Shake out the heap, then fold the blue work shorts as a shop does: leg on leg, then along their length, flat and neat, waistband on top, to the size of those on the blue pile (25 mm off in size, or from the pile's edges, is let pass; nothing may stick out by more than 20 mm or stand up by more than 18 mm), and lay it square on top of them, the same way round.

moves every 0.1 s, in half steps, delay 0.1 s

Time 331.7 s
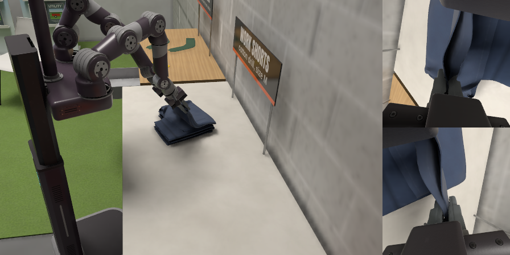C533 R500722635552580530569440541013e463607609 L483722664552580530431560460007e413618640

R477530486503500492500e496524510 L478528487506500493500e499522492
R478528487504500494500 L478528487505500491500
R478526487506500493500 L480526487503500492500
R480526487505500491500 L480524487503500492500e509518494
R480526489503500492500 L478526489504500494500
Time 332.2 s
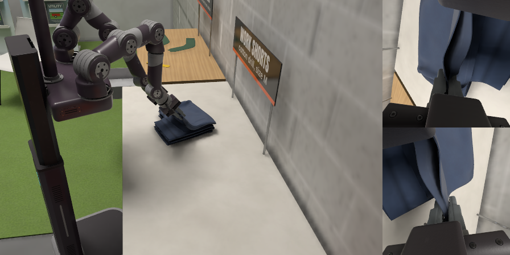C533 R494730632556576533566435538013e461617613 L478730661557575533435566462007e412625637

R480528489503500492500 L480526489505500491500
R480528487503500492500 L480528489505500491500
R480526487505500491500e488524498 L480526489505500491500e521524494
R480524489506500493500 L480524489504500494500
R483524490506500493500 L483522490504500494500
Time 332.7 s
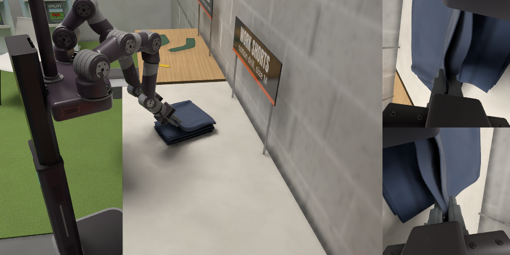C533 R489737629561571535561429536013e457627614 L473737658562570536439571465007e414631635

R484518487502500495500 L486518491504502494500e513522495
R487514490501500497500 L489512494502502495500
L495506498501500497500
Re471504455
L497498499
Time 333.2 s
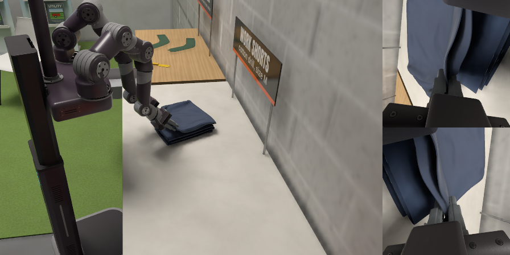C533 R486742627564567537558426533013e450634607 L470742657565567537442575467007e417636634

hold
hold
hold
Re474508461
hold
